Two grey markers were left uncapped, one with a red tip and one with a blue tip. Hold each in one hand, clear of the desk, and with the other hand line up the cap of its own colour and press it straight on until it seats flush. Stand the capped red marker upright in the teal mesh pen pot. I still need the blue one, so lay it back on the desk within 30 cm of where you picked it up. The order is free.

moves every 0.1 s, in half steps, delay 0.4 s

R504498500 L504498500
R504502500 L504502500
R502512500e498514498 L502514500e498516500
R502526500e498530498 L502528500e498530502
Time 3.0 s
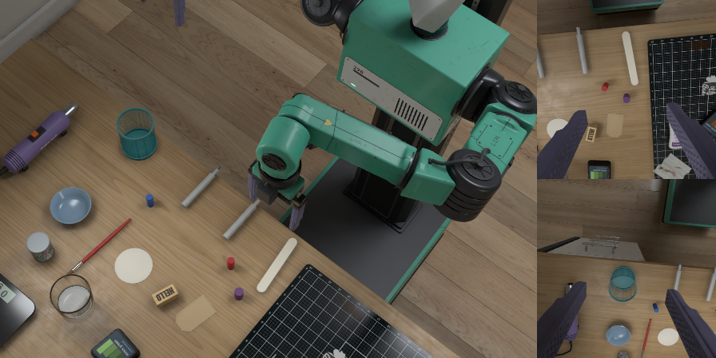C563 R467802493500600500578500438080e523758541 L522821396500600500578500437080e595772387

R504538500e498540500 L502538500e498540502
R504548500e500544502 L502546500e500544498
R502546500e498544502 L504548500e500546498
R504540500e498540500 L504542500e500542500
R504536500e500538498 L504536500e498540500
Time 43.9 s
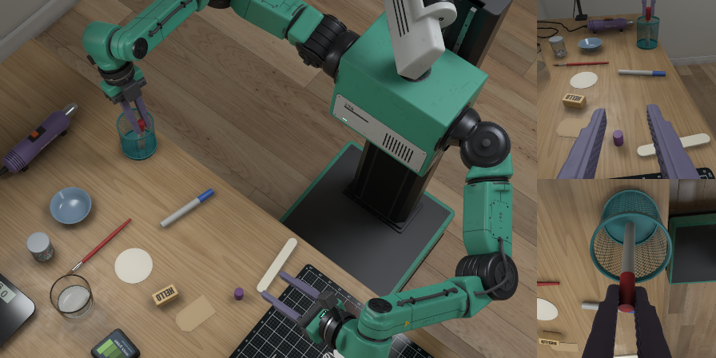C563 R454864464524594474576498565014e495819529 L523853373433541562567495574040e624844376

hold
hold
hold
hold
hold
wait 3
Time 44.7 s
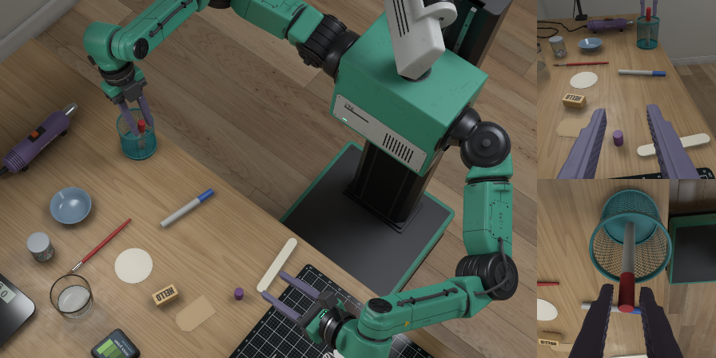C563 R454864464524594474576498565039e495820529 L523853373433541562567495574040e624845376

R500478504
R498458506
R497440508
R503430512
R525438516
R547454518
R549470518
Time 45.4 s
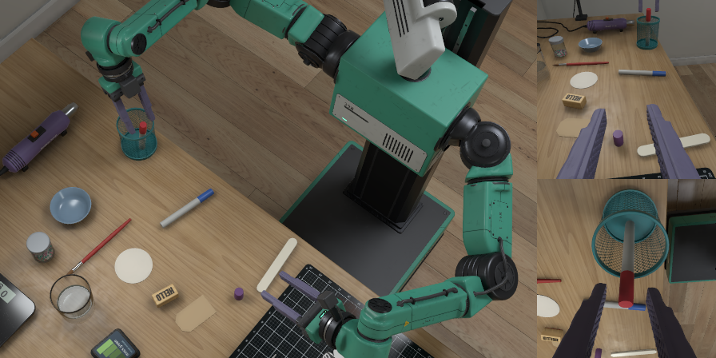C563 R454860465524594474576498565040e495818529 L523853373433541562567495574040e624845376

R539482513
R524492506
hold
hold
hold
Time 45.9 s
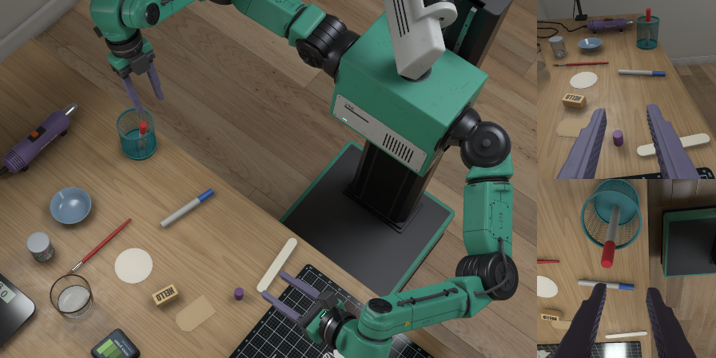C563 R461846469523594474576499565040e496820531 L523853374433541562567495574040e624845376

hold
hold
hold
R504500500
hold
R504498502
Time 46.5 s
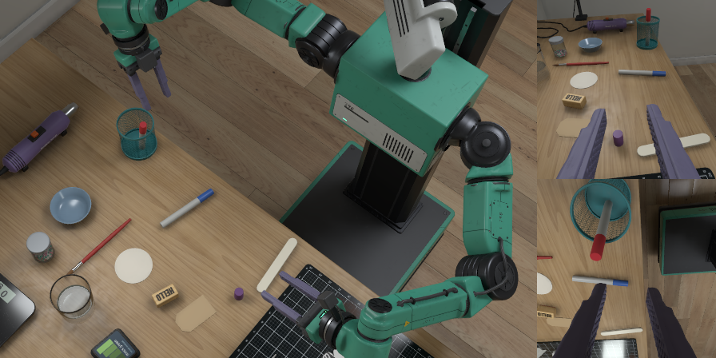C563 R463845469524594474576498565040e496822532 L523853373433541562567495574040e624845376

hold
hold
hold
hold
hold
hold
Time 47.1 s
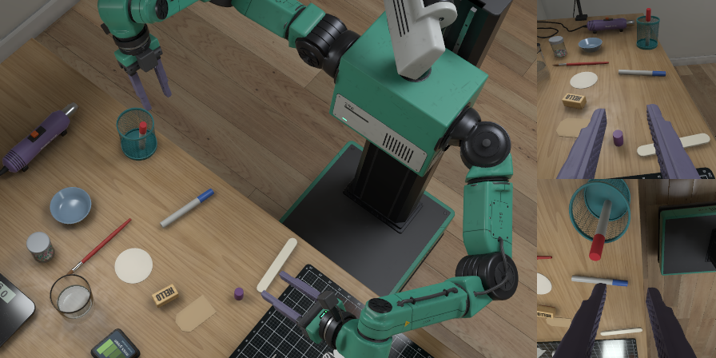C563 R463845469524594474576498565040e496822532 L523853373433541562567495574040e624845376

hold
hold
hold
hold
hold
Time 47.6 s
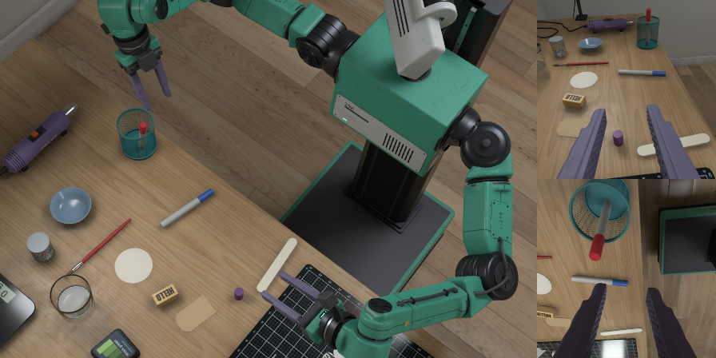C563 R463845469524594474576498565040e496822532 L523853373433541562567495574040e624845376

done
